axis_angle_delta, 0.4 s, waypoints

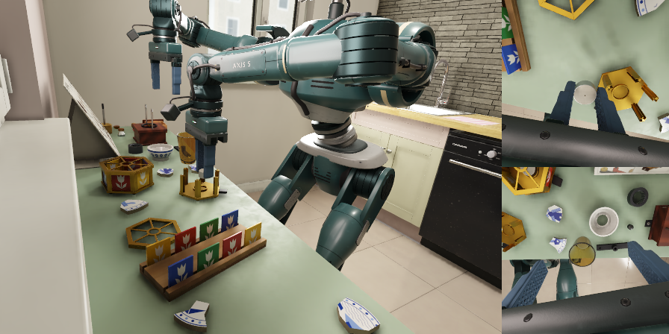R 354 -315 234, 0 0 -100, 0 -100 0, 110. L 425 -4 97, 0 1 -100, -16 -99 -1, 29. Base. Camera 784 520 339, -65 -68 -34, -74 67 8

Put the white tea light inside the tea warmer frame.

right position: 0.0 0.0 -0.1
left position: -3.3 -6.9 -1.8; rotation: -0.95 0.03 -0.31 0.4; gripper: 2.7
base: 0.0 0.0 0.0
